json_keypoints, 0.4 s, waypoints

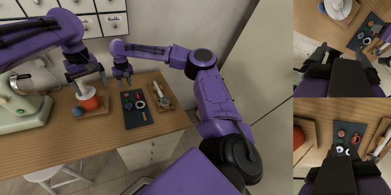R 586 -221 112, -1 0 -100, -2 -100 0, 40. L 516 -57 238, 0 0 -100, 0 -100 0, 94. Camera 116 -44 553, 55 -38 -75, -57 -82 0
{"right": {"points": [587.5, -220.5, 231.8, 587.0, -190.9, 111.7, 585.8, -250.9, 111.9]}, "left": {"points": [516.4, -57.0, 357.9, 516.5, -113.9, 237.9, 516.4, 0.1, 237.9]}}

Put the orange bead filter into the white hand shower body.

{"right": {"points": [596.6, -217.5, 200.2, 597.5, -187.9, 80.1, 596.2, -247.8, 80.2]}, "left": {"points": [515.8, -57.1, 358.2, 515.8, -114.1, 238.2, 515.8, -0.1, 238.2]}}
